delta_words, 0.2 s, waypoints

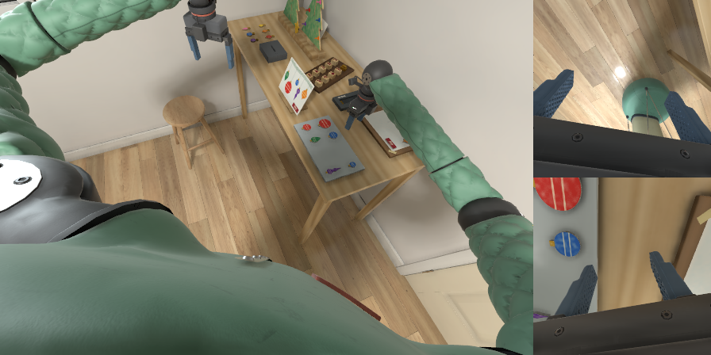R 351 651 624, 0 100 0, 78 0 62, 64. L -167 412 662, 0 100 0, 93 0 -38, 110. Base. Head 22 60. Camera 720, 0 87 49, 100 0 0

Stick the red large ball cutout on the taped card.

R left 47 down 2 away 20 ccw 33 L right 0 tipaway 0 B500500500 E499500
